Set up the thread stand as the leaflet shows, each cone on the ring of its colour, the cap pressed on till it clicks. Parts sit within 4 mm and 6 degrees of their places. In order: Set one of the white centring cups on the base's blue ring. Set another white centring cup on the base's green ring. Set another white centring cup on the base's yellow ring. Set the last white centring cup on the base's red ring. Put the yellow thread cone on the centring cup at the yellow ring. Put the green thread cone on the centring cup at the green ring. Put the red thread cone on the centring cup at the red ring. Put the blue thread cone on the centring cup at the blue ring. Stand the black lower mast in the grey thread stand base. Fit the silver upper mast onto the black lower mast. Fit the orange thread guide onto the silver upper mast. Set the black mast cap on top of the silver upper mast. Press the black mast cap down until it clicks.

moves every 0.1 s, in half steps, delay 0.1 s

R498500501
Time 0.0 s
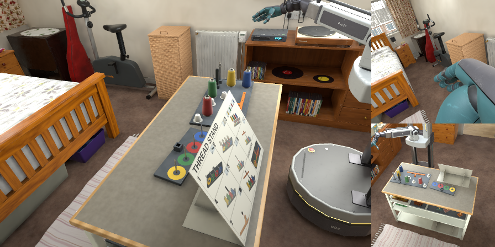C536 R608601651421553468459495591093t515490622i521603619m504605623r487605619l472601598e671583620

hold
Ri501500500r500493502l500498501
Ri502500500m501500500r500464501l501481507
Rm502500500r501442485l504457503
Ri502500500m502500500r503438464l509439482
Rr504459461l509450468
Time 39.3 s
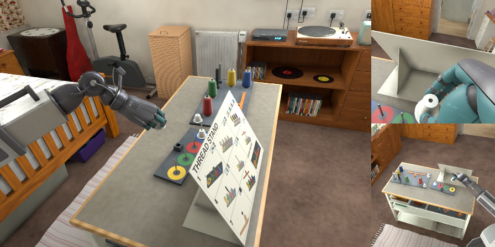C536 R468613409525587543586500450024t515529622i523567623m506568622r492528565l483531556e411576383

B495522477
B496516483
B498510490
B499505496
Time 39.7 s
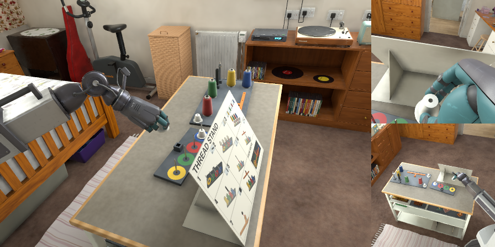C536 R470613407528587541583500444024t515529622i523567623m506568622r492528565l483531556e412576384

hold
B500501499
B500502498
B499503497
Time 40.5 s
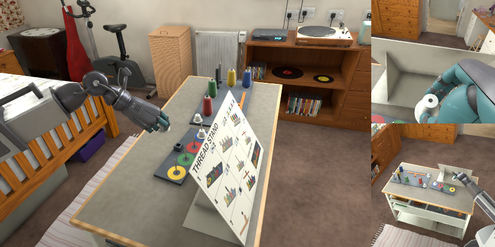C536 R471613406529587541581500442024t514529622i523567623m506568622r492528565l483531556e412576385

B498507493
B498507493
B498508492
B498509491
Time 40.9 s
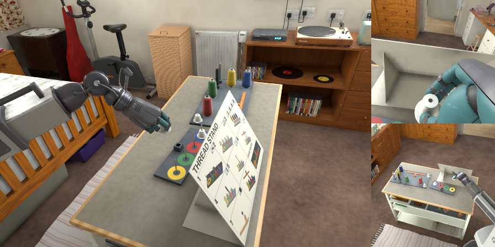C536 R472613405530587540580500440024t514529622i523567623m506568622r492528565l483531556e412576386

B498510490
B498510490
B498510490
B498511490
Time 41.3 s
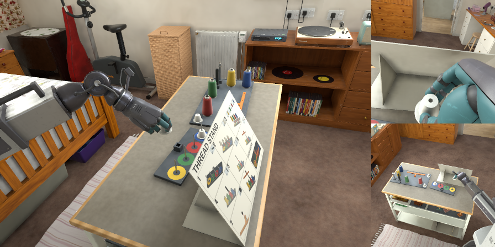C536 R473613403531587539578500438024t514529622i523567623m506568622r492528565l483531556e412576386

B498512489
B498513490
B498514490
B498514490
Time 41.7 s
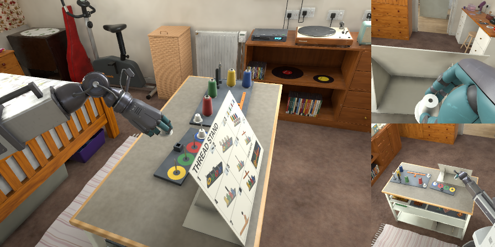C536 R473612399532586539576500435024t514529622i523567623m506568622r492528565l483531556e414576387

B497512490
B497510490
B498509490
B498508490
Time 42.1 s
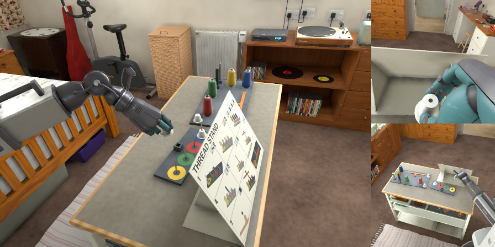C536 R474612400534586537574500433024t514529622i523567623m506568622r492528565l483531556e417578393

B498507491
B498507491
B498506492
B499506492
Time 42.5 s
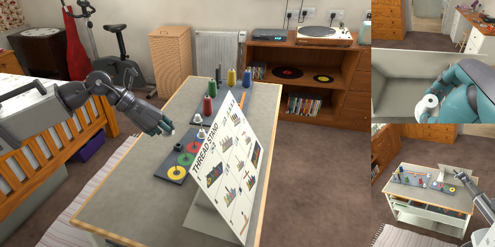C536 R475612399535587536572500431024t514529622i523567623m506568622r492528565l483531556e418579394

B499506493
B499506494
B499505495
B499504496
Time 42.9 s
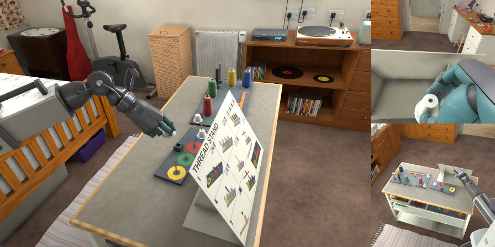C536 R476612398535587536571500429024t514529622i523567623m506568622r492528565l483531556e419579395

B500503497
B500502498
hold
hold
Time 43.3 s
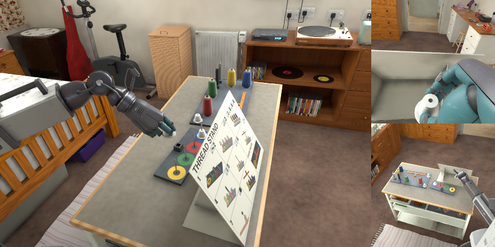C536 R476612398536587535570500429024t514529622i523567623m506568622r492528565l483531556e419579395

hold
R502506506
hold
R502504502
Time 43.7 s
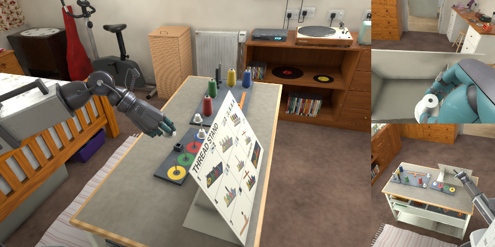C536 R476613399536587535570500429024t514529622i523567623m506568622r492528565l483531556e419580396

hold
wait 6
R502504504
hold
hold
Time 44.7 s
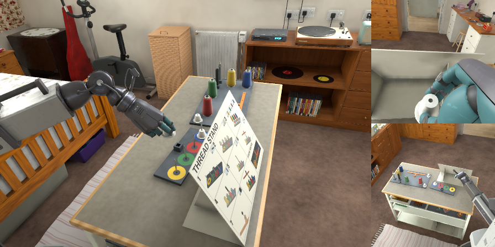C536 R476613399536587535570500429024t514529622i523567623m506568622r492528565l483531556e419580396

R502504502
hold
hold
B501497504
B504491511
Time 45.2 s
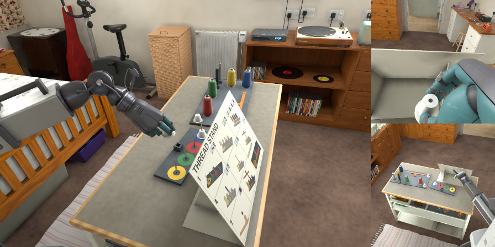C536 R476613399536587535570500429024t514529622i523567623m506568622r492528565l483531556e419580396

R504504498 B508484520
B511477529
B514470538
B518463546
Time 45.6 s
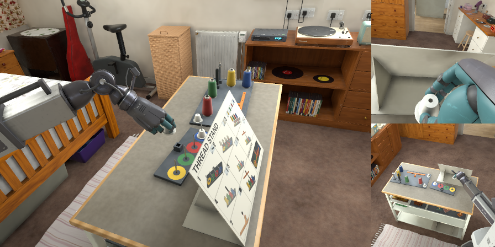C536 R476614405533587537575500434024t514529622i523567623m506568622r492528565l483531556e419579396

B521457553
B525453560
B527449566
B528443571
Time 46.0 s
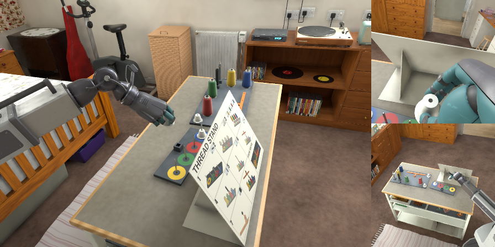C536 R473614417526587542585500448024t514529622i523567623m506568622r492528565l483531556e416577392

B529440574
B532437578
B533437579
B533437580
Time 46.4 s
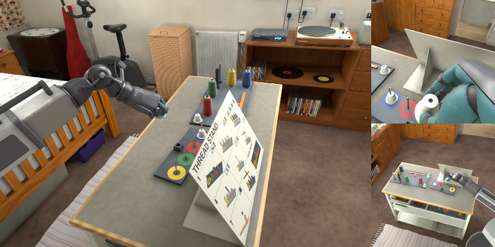C536 R465613428516587547595500468024t514529622i523567623m506568622r492528565l483531556e415576391

B532438580
B532439579
B531441575
B529444571
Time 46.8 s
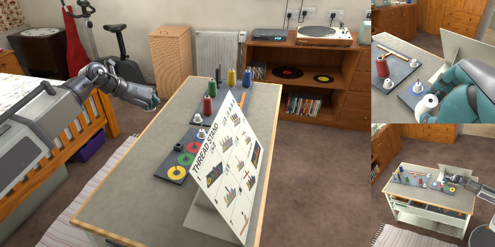C536 R453613441503587550600500495024t514529622i523567623m506568622r492528565l483531556e414576392

B527448566
B525452561
B522456555
B518462547
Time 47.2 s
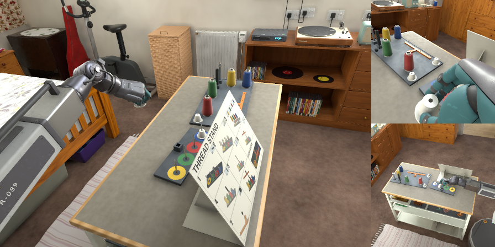C536 R445613448494587550599500512024t514529622i523567623m506568622r492528565l483531556e414576393

B515469539
B512476530
B508483522
B504490513
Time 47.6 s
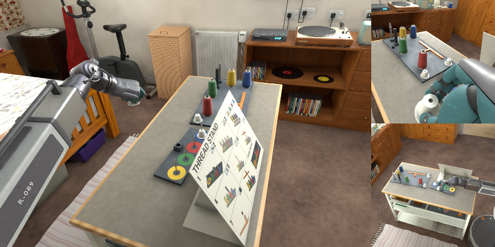C536 R439613451489587549597500522024t514529622i523567623m506568622r492528565l483531556e414576393

hold
hold
hold
hold
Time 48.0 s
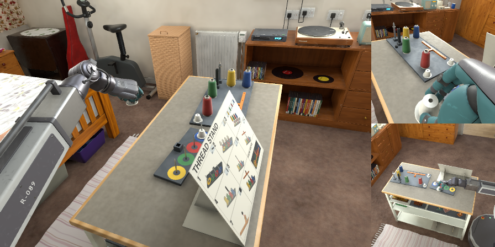C536 R437613452488587548597500524024t514529622i523567623m506568622r492528565l483531556e414576393

hold
R522512486500502500500
R543526470500504500500
R563538457500506500500
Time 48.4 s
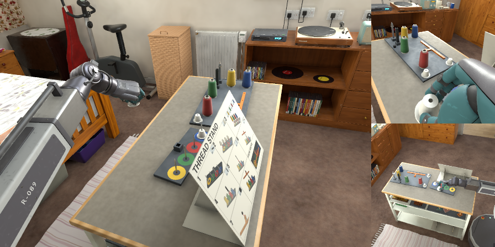C536 R440615450489587549597500523024t514529622i523567623m506568622r492528565l483531556e415577392

R575548449499508498500
R579550445499510498500
R579550445499510498500
R579550445499510498500
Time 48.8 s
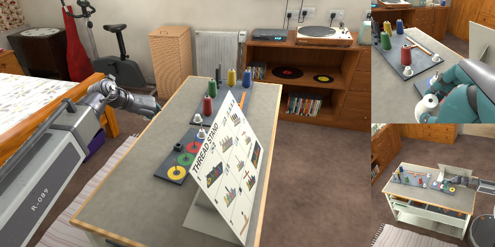C536 R456625439492587549599499517024t514529622i523567623m506568622r492528565l483531556e425585383

R579550445499510498500
R582550445499510498500
R580550446499510498500
R575548449499508498500
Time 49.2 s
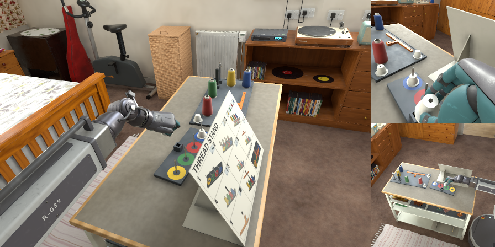C536 R473636427496587549599498510024t514529622i523567623m506568622r492528565l483531556e437594374

R564540455499508498500
R548530466
R533520478500504500500
R519510488
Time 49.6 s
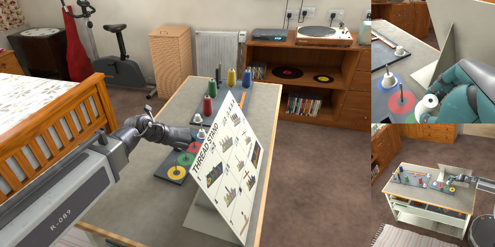C536 R486644418499587550600498506024t514529622i523567623m506568622r492528565l483531556e447602366

hold
R501500502499502498500
hold
hold
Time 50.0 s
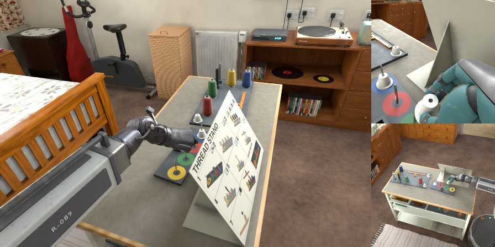C536 R486645417500587549600497505024t514529622i523567623m506568622r492528565l483531556e447603366

hold
hold
R500502500
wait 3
R501504515501498502500
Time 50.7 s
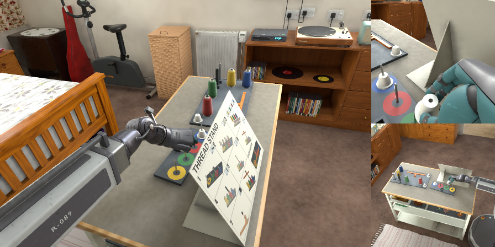C536 R486645417500587549600497504024t514529622i523567623m506568622r492528565l483531556e447603366

R502506529502498504500
R502506529502500504500
R503506519
R502506508
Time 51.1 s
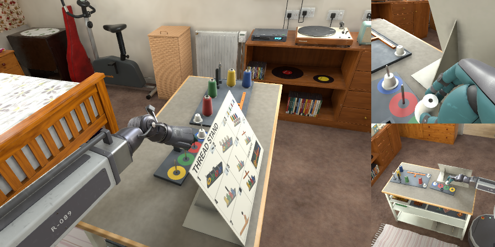C536 R486646422498586550600499505024t514529622i523567623m506568622r492528565l483531556e448604370

R501508502
R502508499
R503510501
R503512501
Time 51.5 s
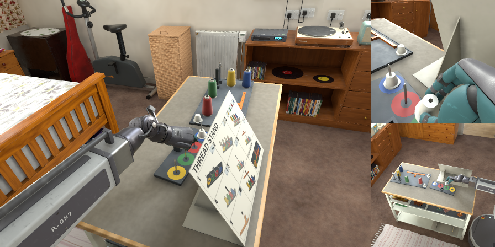C536 R486648423498586550600499505024t514529622i523567623m506568622r492528565l483531556e448605371

R503516501
R502528499
R502542499
R503550501
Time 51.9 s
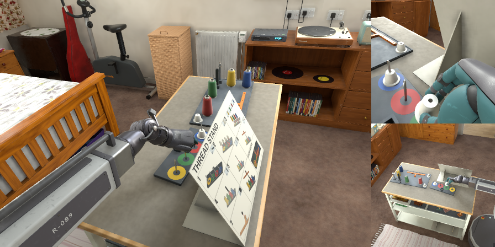C536 R486652423498586550600499505024t515528622i523567623m506568622r492528565l483531556e448608371

R501552502
R500544500
R502534499
R503524501
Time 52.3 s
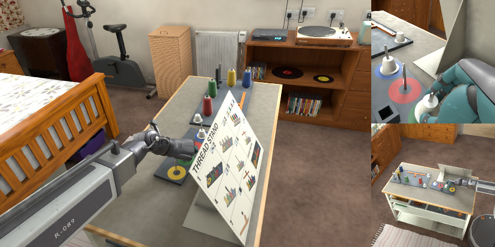C536 R486663423498586550600499505024t515528622i523567623m506568622r492528565l483531556e448618371

R503518501t501510498i499495499m500495499
Rt500503500i500498500m500498500r500500499
Rt500499500i500501500m500501500r500500501l500500501
Rr499500500l499500500
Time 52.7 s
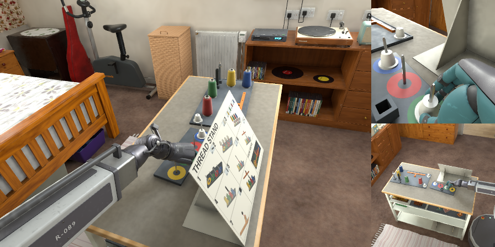C536 R486666423498586551600499505025t515528622i523567623m506568622r492528565l483531556e448620371

Ri500501500m500501500r500500499l500500499
Rt500499500i500501500m500501500r500500499l501500500
Rt500497500i500503500m500503500l501500500
Rt500495500i500504500m500505500
Rm500503500r500500501l500500502
Ri500503500r500500503l500499505
Rr499502509l499500506
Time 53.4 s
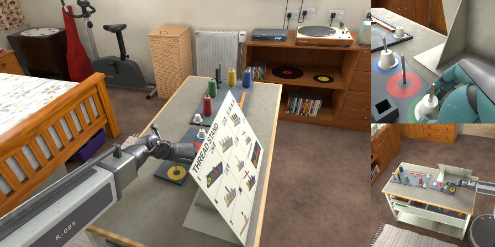C536 R486666423498586550600499505035t514522622i523572623m506573622r492528565l483531556e448620371

Rm500501500l499501510
Ri500501500r500501505l499500506
Rr500502505l500501507
Rr500501503l500501502
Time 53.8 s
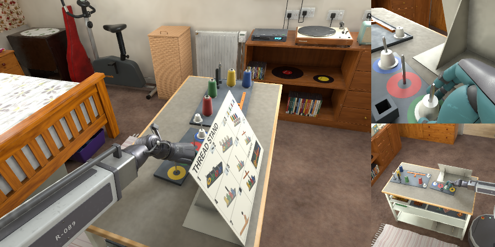C536 R486666423498586550600499505037t514521622i523573623m506574623r491530574l482531565e448620371

R501498497r500501503l500501502
R501480488l500501502
R502458478t501498500i500502500m500502500l500500503
R505438479501500502500t501497500i500503500m500503500
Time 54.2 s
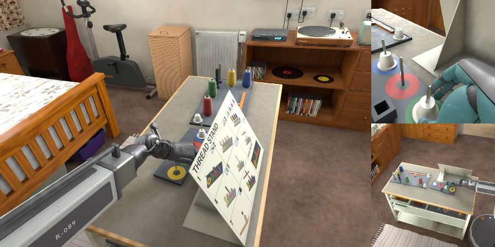C536 R486663421498586550600499505038t514521622i523574623m506574623r492531578l482532569e448618370

R508428494503502501500
R513432534507506501500t500498500
R517448575509510500500
R520470598509510500500
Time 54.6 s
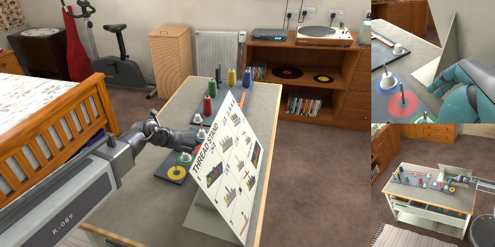C536 R488648424499585553600500502044t515519622i523577623m506577623r492531578l482532570e449607370

R522490606510510502500
R523500608512510501500
R523502608511510499500
R520500607511508499500
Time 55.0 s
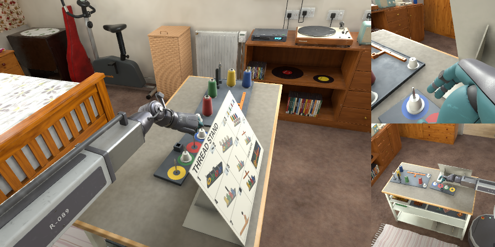C536 R493646447503581559600500494044t515518622i524577623m506577623r492531578l482532570e452606391

R521500604511508499500
R522502597511510499500
R519502587509508500500
R514500565507506501500
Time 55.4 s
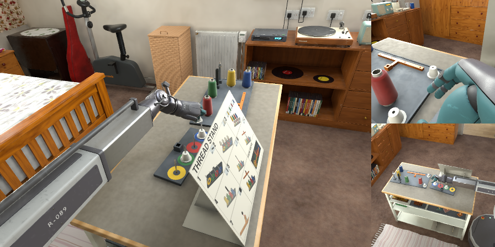C536 R497646472508576564599500487044t515518622i524577623m506577623r492531578l482532570e456608417

R509500543506504499500
R504500520
R503500505
hold
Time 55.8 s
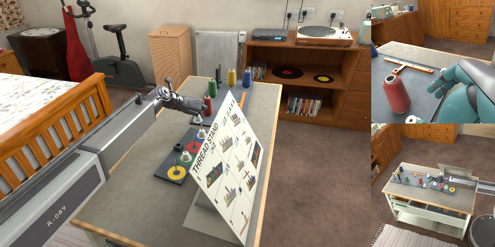C536 R498646478510574566599500485044t515518622i524577623m506577623r492531578l482532570e457609423

hold
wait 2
R504520516
R506540533
R509552543
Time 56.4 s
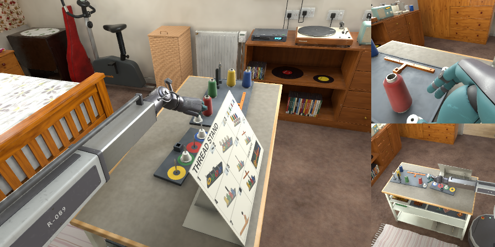C536 R499649480510574566599500485044t515518622i524577623m506577623r492531578l482532570e457611424

R510552545
R509548534
R505540522
R504534512
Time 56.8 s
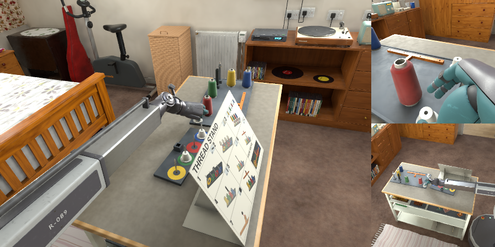C536 R500660488510574566599500485044t515518622i524577623m506577623r492531578l482532570e459620433

R503534505
R504532503
R502528504
R501516502
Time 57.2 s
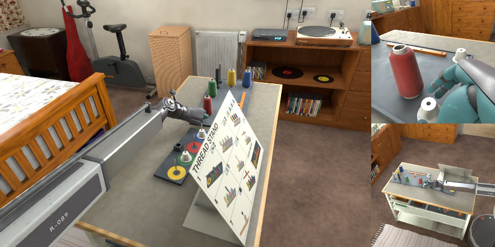C536 R500667490510574566599500485044t515518622i524577623m506577623r492531578l482532570e459627435

R502504499
hold
Rt500504500i500497500m500497500
Rt500507500i500493500m500494500
Rt500510500i500490500m500491500
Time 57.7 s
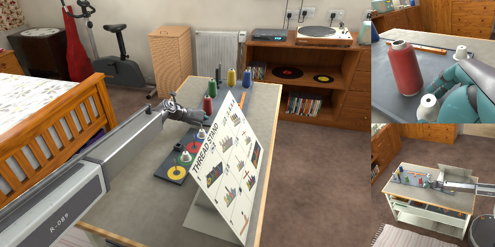C536 R500668490510574566599500485043t515519622i523576623m506577623r492531578l482532570e459629435

Rt500510500i500489500m500489500
Rt500503499i500499500m500499500
Rt501508497i500498499m500497498r500499497l501500498
Rt501514495i499496498m500495497r500499496l501499496
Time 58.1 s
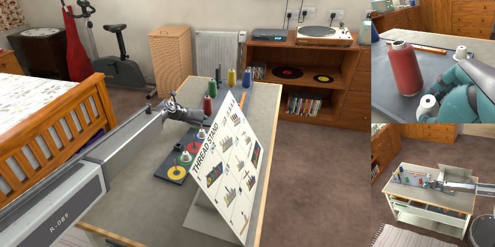C536 R500668490510574566599500485027t515526622i524567623m506569623r492531578l482532570e459629435

Ri499494498m500493497r500499496l502499496
R502494499i499493499m500492498r500499496l502499496
R502484499r500499496l502500496
R502472499r500499496l501499496
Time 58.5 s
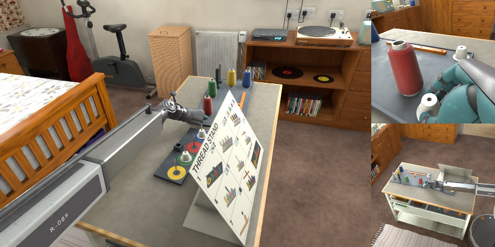C536 R500667490510574566599500485025t515529621i523567623m506569622r492530574l483531565e459627435

R502460499m500493498r500499496l501499496
R502458499r500499496l500499496
R502462499
R500474500r500499496
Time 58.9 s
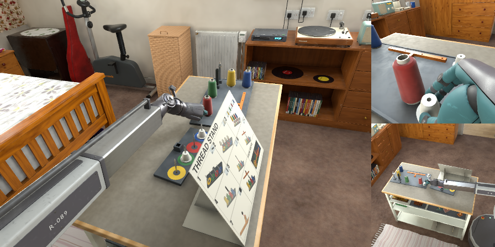C536 R500659490510574566599500485025t515528621i523567623m506569622r492529570l484530560e459620435

Rr500499496l500501499
hold
hold
R494482480500508500500r500501497l500501499
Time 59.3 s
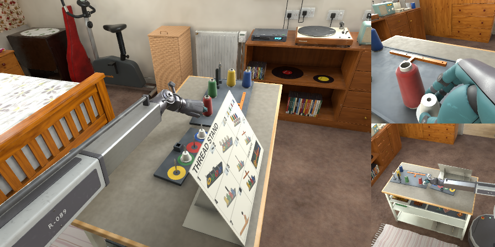C536 R500657490510574566599500485025t515528621i523567623m506569622r492528566l483530558e459619435

R486466456498514501500
R474458434498520501500
R468458422500524500500
R465464412499526498500
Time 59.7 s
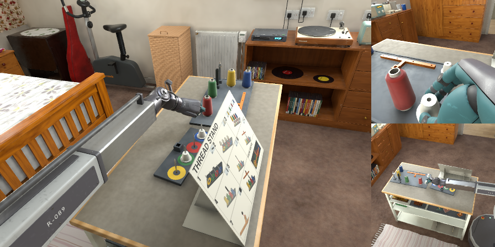C536 R496650480517575564597500474025t515528621i523567623m506569622r492528564l483531556e451612427

R464474406497526499500
R462486402498526501500
R459494402498526501500
R461500401497528499500
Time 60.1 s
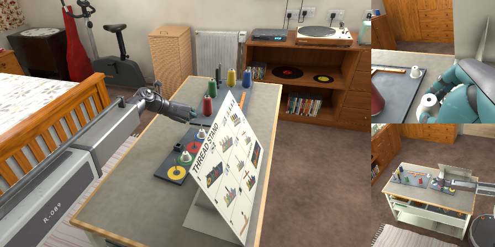C536 R489645459530575559590499456025t515528621i523567623m506569622r492529564l483531556e439608413

R462502402497528499500
R462502402496526502500
R462502402496526502500
R461502401498526501500
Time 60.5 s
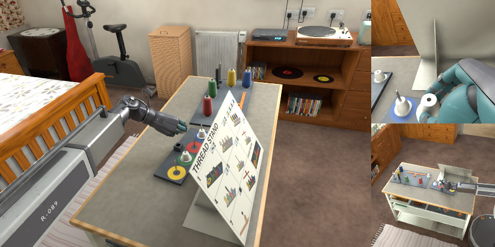C536 R481645440540575553581499441025t515528621i523567623m506569622r492529564l483531556e432608403

R462502402498526501500
R462502402496526500500
R463504404496526500500
R466504410496526502500
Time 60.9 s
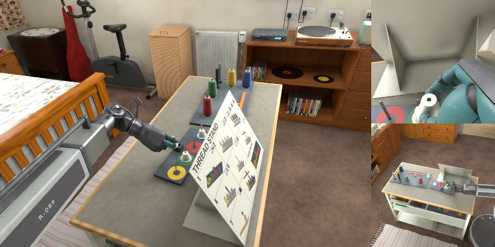C536 R472645416550576542567497426025t515528621i523567623m506569622r492529564l483531556e421608387

R470502421498522501500
R478502441498516501500
R486502460498512501500
R494502480
